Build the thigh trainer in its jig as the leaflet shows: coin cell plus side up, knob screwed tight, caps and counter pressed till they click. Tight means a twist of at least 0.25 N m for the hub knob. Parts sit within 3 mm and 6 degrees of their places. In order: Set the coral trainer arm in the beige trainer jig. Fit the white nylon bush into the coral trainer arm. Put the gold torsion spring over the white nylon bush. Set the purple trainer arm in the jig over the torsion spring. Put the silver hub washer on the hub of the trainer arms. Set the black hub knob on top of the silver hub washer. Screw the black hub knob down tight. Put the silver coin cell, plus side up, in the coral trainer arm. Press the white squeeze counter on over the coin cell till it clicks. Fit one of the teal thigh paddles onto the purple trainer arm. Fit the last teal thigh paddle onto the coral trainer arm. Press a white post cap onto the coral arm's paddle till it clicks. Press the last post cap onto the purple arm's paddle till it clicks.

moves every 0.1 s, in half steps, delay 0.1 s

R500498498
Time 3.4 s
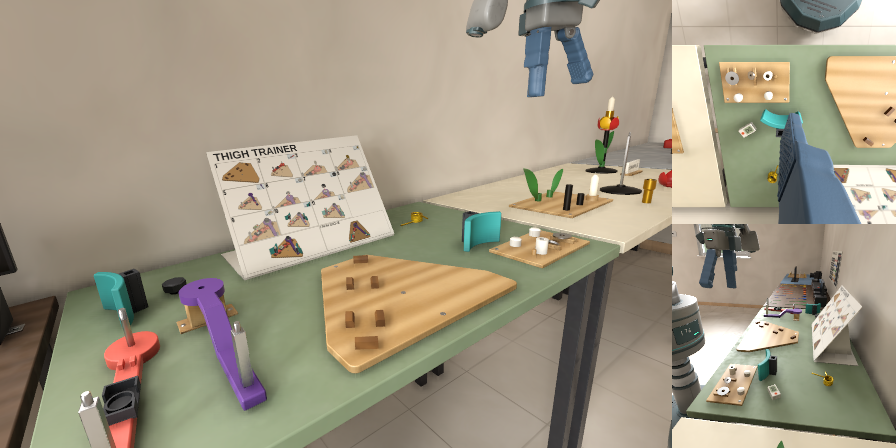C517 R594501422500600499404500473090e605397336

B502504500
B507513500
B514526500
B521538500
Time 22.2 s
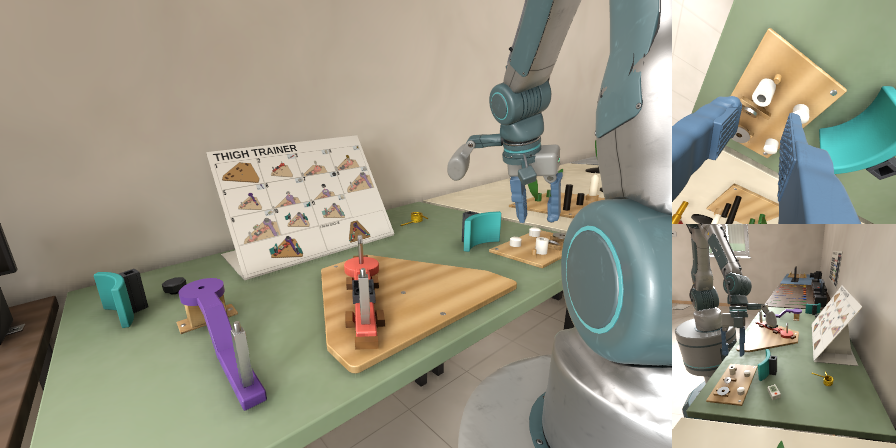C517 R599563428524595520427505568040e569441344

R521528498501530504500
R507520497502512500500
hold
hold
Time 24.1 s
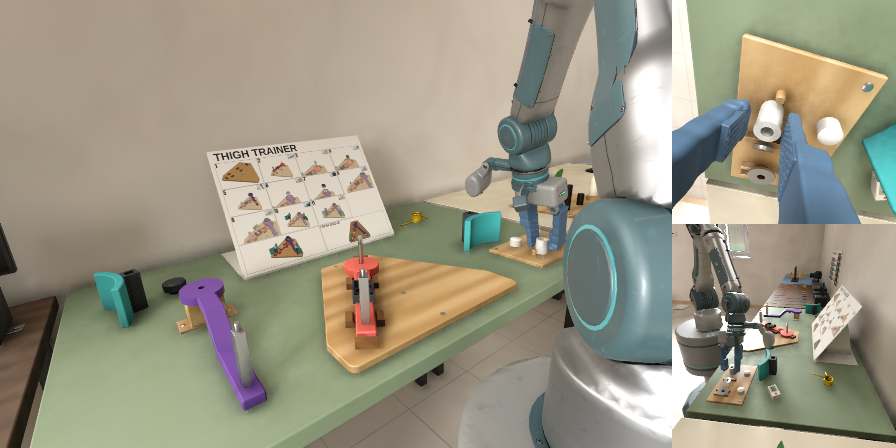C517 R604578428525596515448500586032e573446356

hold
hold
R498498498500500500468
hold
hold
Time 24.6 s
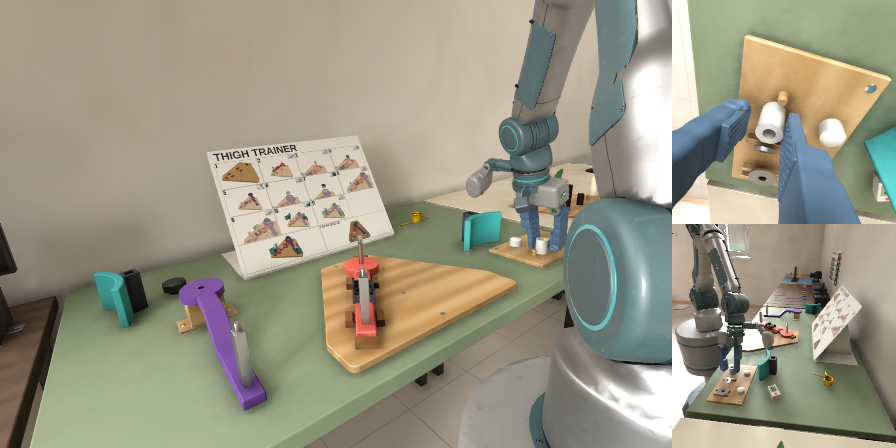C517 R605578428525596515448500586032e573446355

R500496498
hold
hold
hold
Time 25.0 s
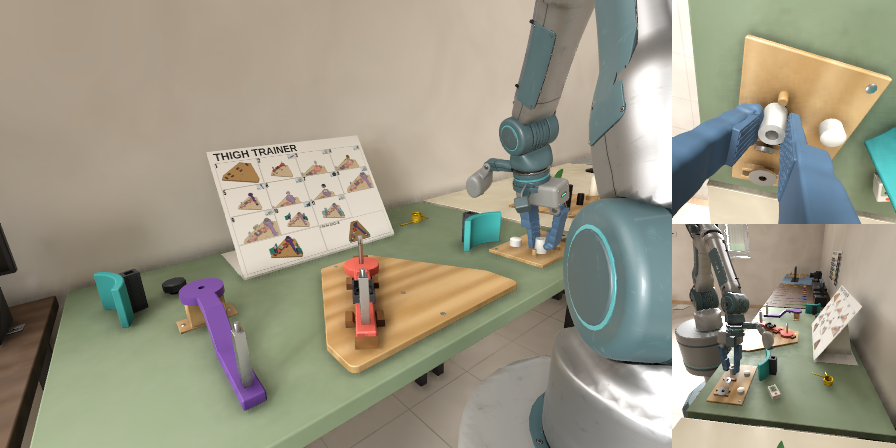C517 R605578428525596515448500586020e573446355

hold
R496468499
R490436500500496500500
R463414503500486500500
R431416507500476500500
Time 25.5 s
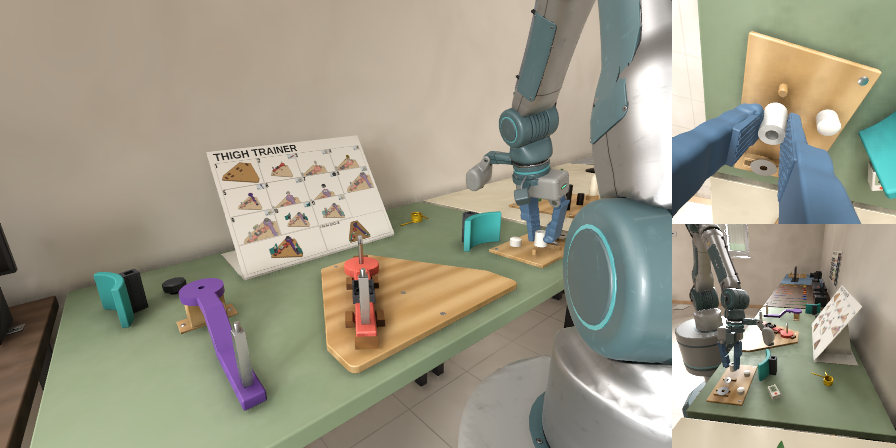C517 R604572428525596515448500585020e572444351

R402430509500466500500
R388448511500462502500
R380464507500458502500
R377474502500456502500
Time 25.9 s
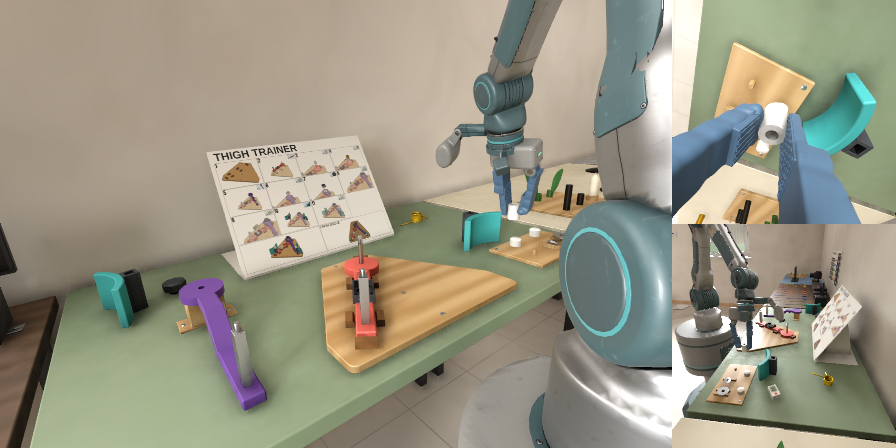C517 R586557430521596520430500572020e565439341

R374482496499456504500
R375484494499458504500
R376488490500456502500
R375490484500456502500
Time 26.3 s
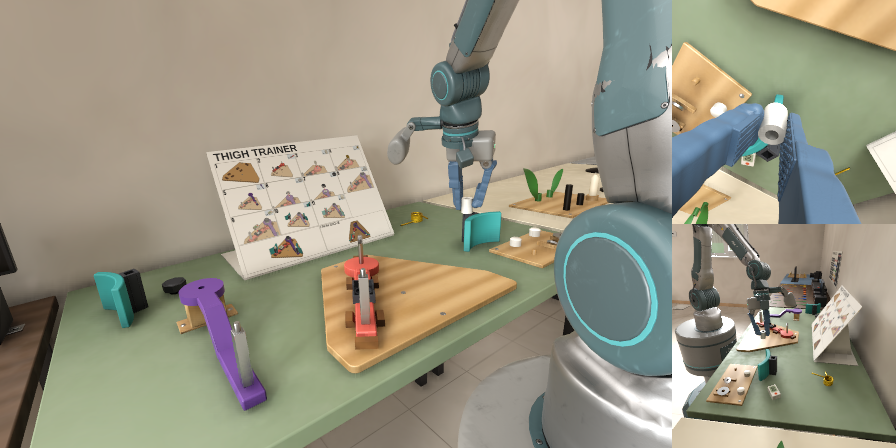C517 R561553430513596525412500547020e559438335

R374494477499456504500
R375494473499456504500
R378496470500454502500
R378498466500454502500
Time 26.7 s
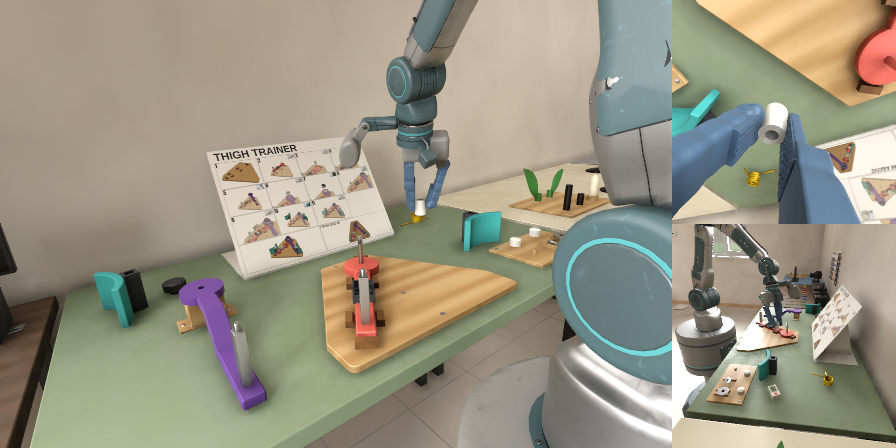C517 R535552426505596528401500517020e555437332

R383500463499456504500
R394502461499460504500
R425510469499470504500
R457518481500482502500
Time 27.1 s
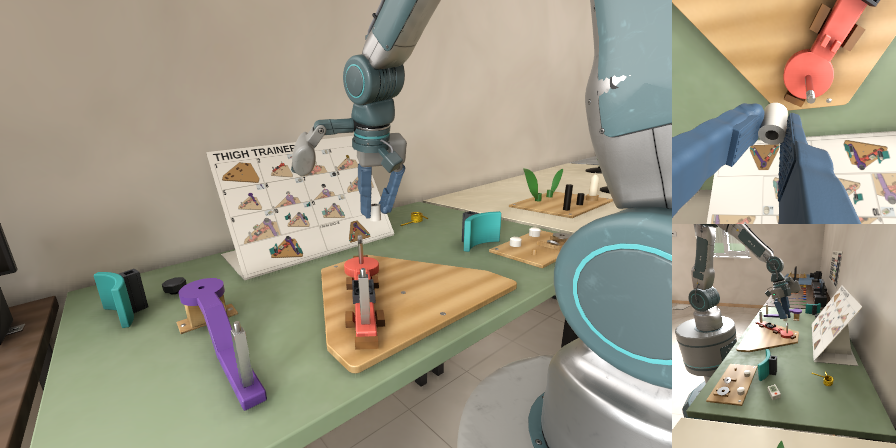C517 R511551418495596528401499486020e551437330

R483514493
hold
R500498498
hold
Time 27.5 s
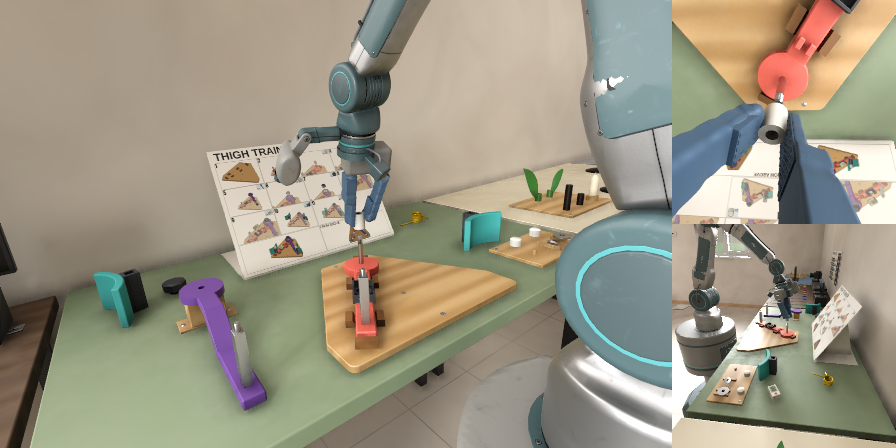C517 R505554416492596527402498478020e549437331

hold
hold
R502498498
hold
hold
R502498500
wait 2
R502502498502500500500
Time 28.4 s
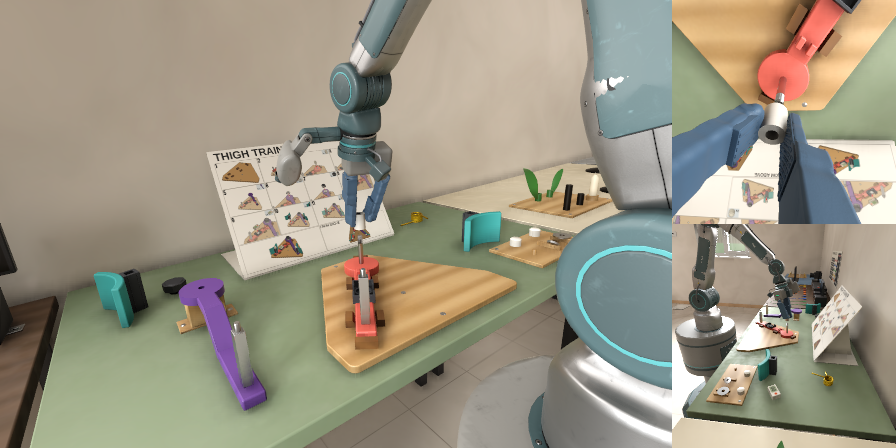C517 R505554416492596527402498478020e549437331

R501506496504500501500
R501510496
R500512498
R502512498
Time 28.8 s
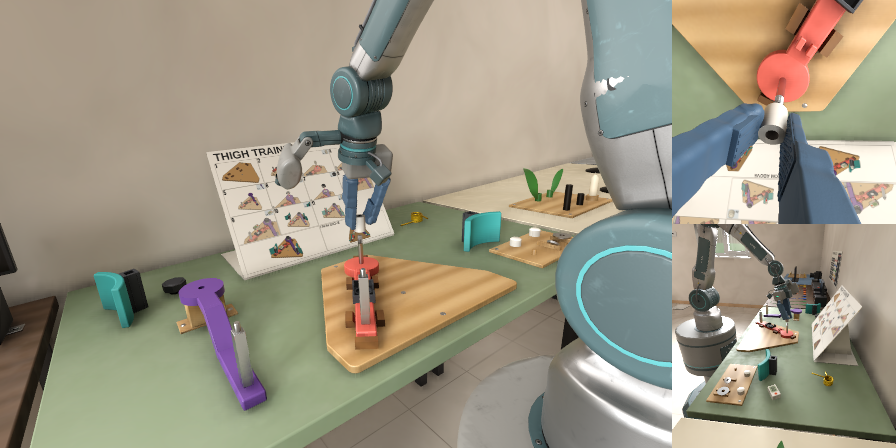C517 R505556416492595529402498478020e549437331

R502510498
R502506498
R500506500
hold
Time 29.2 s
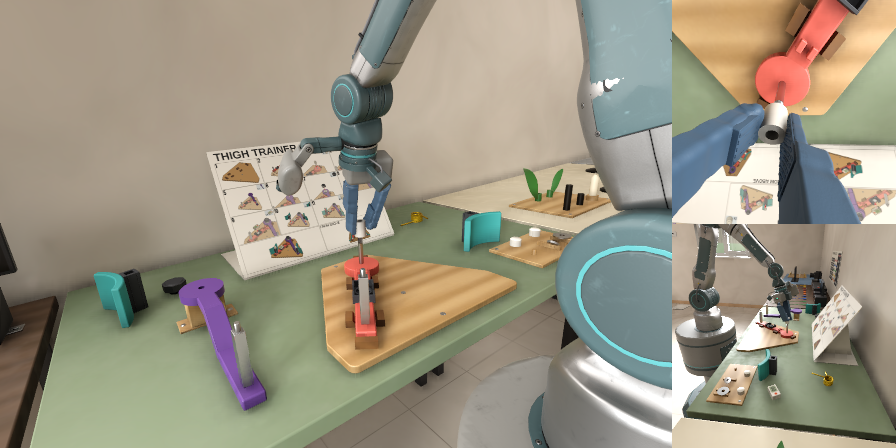C517 R505558416492595529402498478020e548438332

hold
hold
hold
hold
R502506498
